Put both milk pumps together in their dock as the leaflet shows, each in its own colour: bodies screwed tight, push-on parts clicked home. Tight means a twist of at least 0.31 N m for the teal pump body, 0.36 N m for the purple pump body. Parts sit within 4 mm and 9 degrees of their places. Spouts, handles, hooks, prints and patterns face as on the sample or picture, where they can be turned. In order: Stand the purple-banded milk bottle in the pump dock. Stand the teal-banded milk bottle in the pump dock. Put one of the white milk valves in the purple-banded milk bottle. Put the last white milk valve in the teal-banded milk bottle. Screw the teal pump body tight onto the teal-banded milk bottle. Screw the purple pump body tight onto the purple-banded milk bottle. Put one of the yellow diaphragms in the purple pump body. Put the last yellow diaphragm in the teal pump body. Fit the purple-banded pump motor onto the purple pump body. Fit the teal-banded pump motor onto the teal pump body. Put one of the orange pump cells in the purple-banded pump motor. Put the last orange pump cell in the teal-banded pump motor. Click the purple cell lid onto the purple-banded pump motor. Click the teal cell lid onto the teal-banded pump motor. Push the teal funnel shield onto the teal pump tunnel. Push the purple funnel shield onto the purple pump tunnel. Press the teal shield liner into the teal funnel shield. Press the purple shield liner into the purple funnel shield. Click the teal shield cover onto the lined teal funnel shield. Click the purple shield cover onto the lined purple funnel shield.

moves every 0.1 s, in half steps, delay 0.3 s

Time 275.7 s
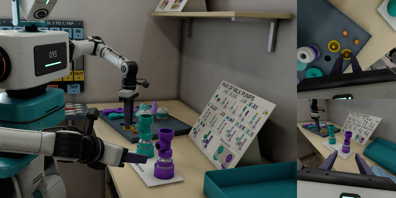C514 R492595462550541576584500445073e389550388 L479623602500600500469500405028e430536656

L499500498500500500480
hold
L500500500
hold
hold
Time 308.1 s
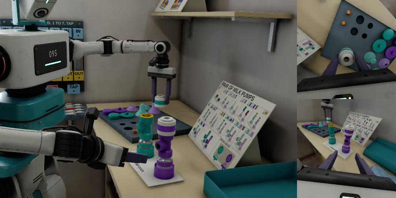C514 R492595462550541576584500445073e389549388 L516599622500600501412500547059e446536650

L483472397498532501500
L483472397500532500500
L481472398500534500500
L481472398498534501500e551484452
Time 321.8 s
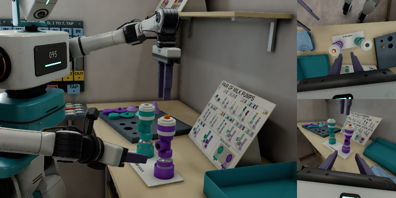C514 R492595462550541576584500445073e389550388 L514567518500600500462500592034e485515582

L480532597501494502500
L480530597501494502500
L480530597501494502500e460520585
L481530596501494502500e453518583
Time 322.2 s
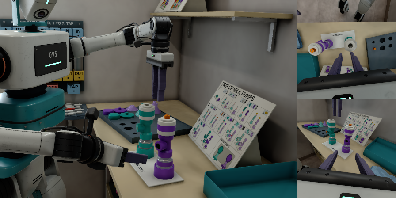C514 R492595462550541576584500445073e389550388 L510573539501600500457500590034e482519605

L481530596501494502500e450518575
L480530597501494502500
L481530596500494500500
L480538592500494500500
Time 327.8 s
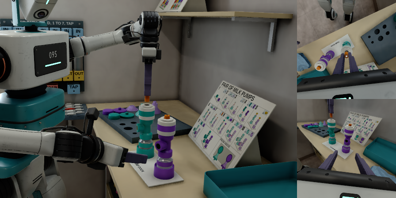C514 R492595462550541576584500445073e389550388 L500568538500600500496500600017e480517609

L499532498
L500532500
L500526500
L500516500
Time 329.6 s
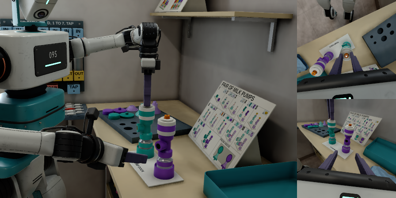C514 R492595462550541576584500445073e389550388 L500578538501600500496500600031e481522610

L488458527500494500540
L475462555500488500523
L466486577500486500500
L461518586501484502500
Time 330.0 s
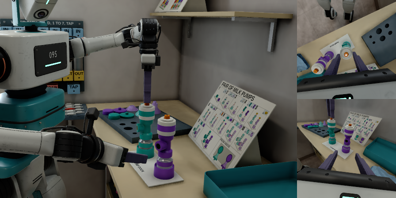C514 R492595462550541576584500445073e389550388 L500573539501600500496500600063e480520610

L459534590501482502500
L459536590501480502500e434522585
L459534590501482502500
L459534590501482502500
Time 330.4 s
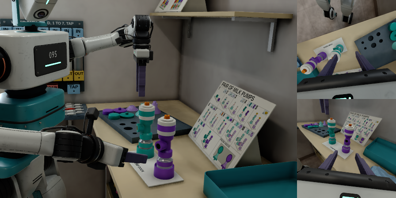C514 R492595462550541576584500445073e389550388 L492573556501600500484501599075e473521625

L459534590501482502500
L459534590501482502500
L459534590501482502500
L459534590501482502500
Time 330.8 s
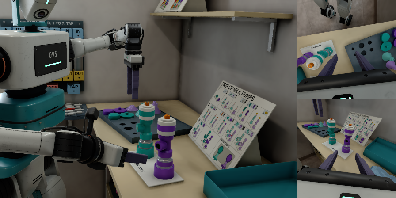C514 R492595462550541576584500445073e389550388 L483580577501600500470501595075e456527643

L460534592501482502500
L460534592501482502500
L459534590503482500500e385526512
L459534590502480499500
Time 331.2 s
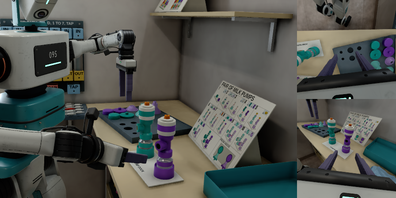C514 R492595462550541576584500445073e389550388 L474588597500600500457501590075e433534655

L459534590500480500500
L459534590501482502500
L459534590501482502500e413512479
L460534592503482500500e420514476
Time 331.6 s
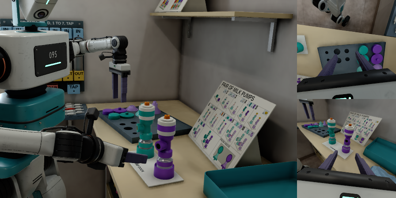C514 R492595462550541576584500445073e389550388 L466596617501600500444501583075e406539658

L460534592502482499500
L461534589500482500500
L461536584501482502500
L465536578503484500500e465508482
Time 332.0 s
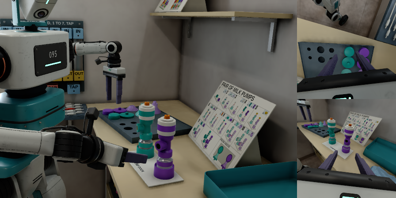C514 R492595462550541576584500445073e389550388 L457603637500600500433500575075e385542654

L474534558503488500500
L486532534
L494520515500498500500
L498508504
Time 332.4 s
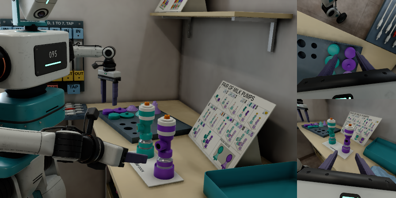C514 R492595462550541576584500445073e389550388 L449611655500600500424500565075e374543650

hold
hold
L502518499
L502536499
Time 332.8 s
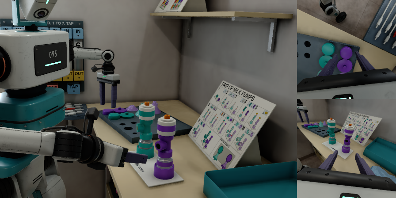C514 R492595462550541576584500445073e389550388 L447615658500600500423500564075e373543649

L502540499502500499500e503508500
L502536499e502514499
L500522500
L500506500
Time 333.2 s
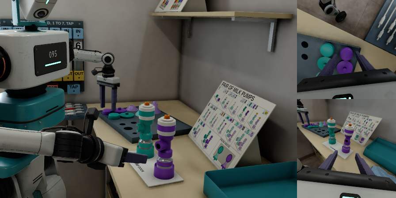C514 R492595462550541576584500445073e389550388 L447620658500600500423500564075e373544649

hold
L500498500500500500473
hold
hold
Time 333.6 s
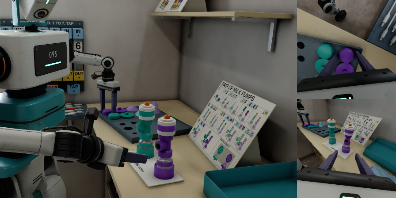C514 R492595462550541576584500445073e389550388 L448624658500600500423500564075e374545649

hold
hold
hold
L500480500
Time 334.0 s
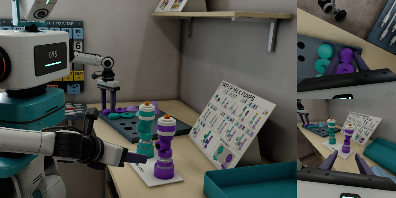C514 R492595462550541576584500445073e389550388 L448624658500600500423500564057e374545649

L502456496
L508432481e502488503
L516418465500502500500e509494505
L526428439500506503500
L535446419498508501500
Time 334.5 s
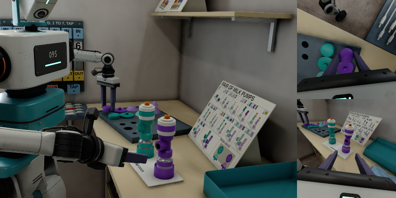C514 R492595462550541576584500445073e389550388 L448617657501600501423500564057e373544649

L542460408498510501500
L544464404498510501500e573498529
L544468404500508500500e582502527
L543468405499508498500
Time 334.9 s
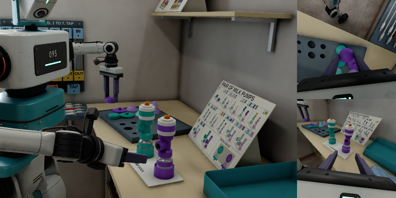C514 R492595462550541576584500445073e389549388 L454603643500600501426500568057e378542651

L542468404497510500500
L543468403498510501500
L544468404498508501500
L544468404499508498500
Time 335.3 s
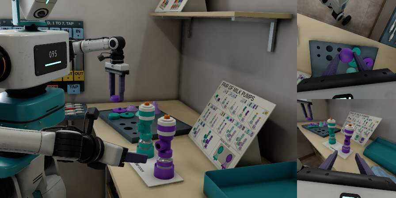C514 R492595462550541576584500445073e389549388 L464595622500600501431499573057e396540657

L544468404499510498500
L543468403497510500500
L543468403497510500500
L543468405499510498500
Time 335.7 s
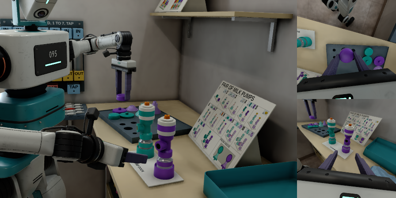C514 R492595462550541576584500445073e389550388 L473588600500600501436499577057e423535657

L544466404499508498500
L544466404500508500500e594464426
L544468404500510500500
L542468404499510498500
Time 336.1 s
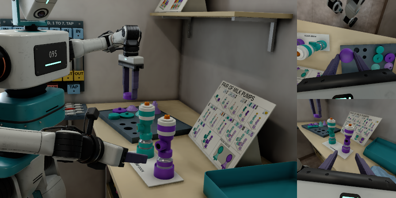C514 R492595462550541576584500445073e389550388 L483581579500600501442499582057e450530647

L542468404497510500500
L544468404499510498500
L544468404499508498500
L544468404499508498500e537472410
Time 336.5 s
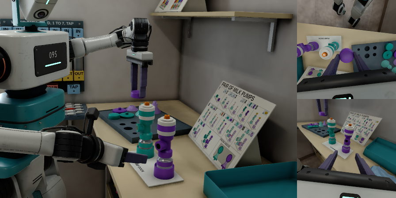C514 R492595462550541576584500445073e389550388 L492574557500600501448499585057e469523629

L543468405499510498500
L544466404498510497500
L544466404498510497500
L544470404499510498500
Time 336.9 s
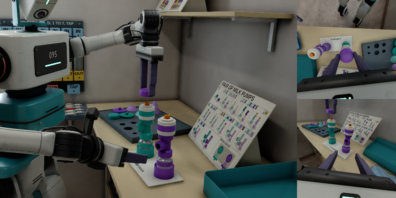C514 R492595462550541576584500445073e389550388 L501566536499600501454499589057e480517608

L544476404499508498500
L544488407499508498500
L538524425498508497500e493502417
L529558447499506496500
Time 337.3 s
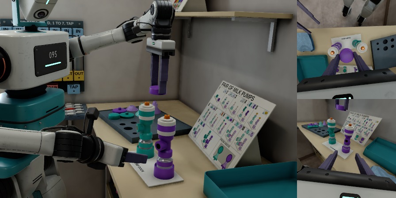C514 R492595462550541576584500445073e389550388 L511559515499600501461499592057e484513584

L517562474
L507550492
L503526500
hold
